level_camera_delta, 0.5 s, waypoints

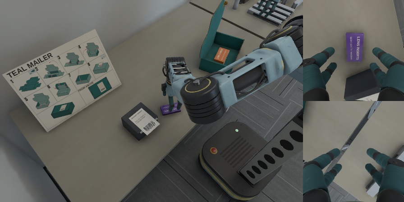R 663 745 1188, -31 95 -3, 14 7 99, 52, tips 19 -34 131, 19 34 131, -19 34 131, -19 -34 131. L 83 794 568, 0 100 0, 26 0 -97, 74, tips 19 45 131, 19 -45 131, -19 -45 131, -19 44 131. Base. Camera 1619, -1 81 58, 100 1 0

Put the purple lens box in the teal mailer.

R501500500500500500501i500500500m500500500r500500500 L500560500500500501499t500500500i500500500m500500500r500500500 B500500500
